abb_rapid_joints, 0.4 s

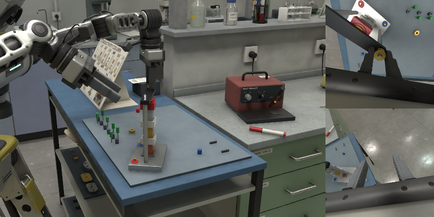R joints 122 73 -94 129 -105 70 51, 459 -243 343, 77 14 -62, 18 -98 0, 55. L joints 106 26 -91 77 -77 99 -107, 505 123 256, 0 0 -100, -37 93 0, 24. Torso joints 433. Base. Camera 627 -1059 607, -6 94 -34, 100 7 0
T_ROB_R: MoveAbsJ [121.8,72.8,-93.5,129.3,-104.6,70.1,51.3], vmax, fine, tool0;
T_ROB_R: g_MoveTo 54.8;
T_ROB_L: MoveAbsJ [106.4,26.0,-91.1,77.0,-76.9,99.2,-106.6], vmax, fine, tool0;
T_ROB_L: g_MoveTo 23.7;
Set_torso [433.2];
Set_base [0.0,0.0,0.0];

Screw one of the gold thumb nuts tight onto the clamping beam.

T_ROB_R: MoveAbsJ [121.9,72.7,-93.5,129.3,-104.5,70.2,51.2], vmax, fine, tool0;
T_ROB_L: MoveAbsJ [105.0,25.9,-88.8,76.8,-78.3,100.5,-152.5], vmax, fine, tool0;
T_ROB_L: g_MoveTo 17.5;
Set_base [0.0,-0.1,0.0];
